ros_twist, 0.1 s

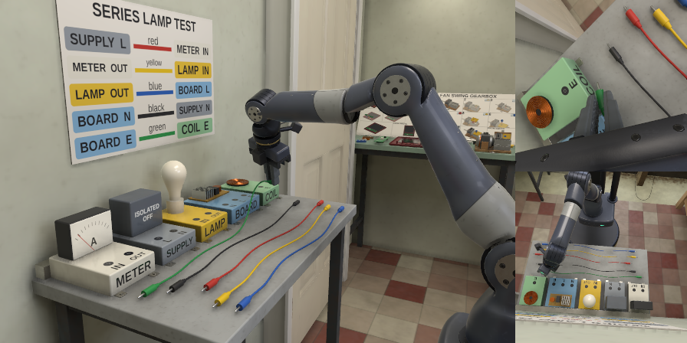R 631 -193 84, 8 -43 -90, -92 33 -24, 11. Base. Camera 156 805 356, 45 -86 -22, -89 -46 0

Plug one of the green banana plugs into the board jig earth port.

twist: {linear: {x: 0.027, y: 0.035, z: 0.082}, angular: {x: 0.64, y: -0.65, z: -0.61}}
gripper: {position: 0.000}
cmd_vel: {linear: {x: 0.000, y: 0.000}, angular: {z: 0.00}}
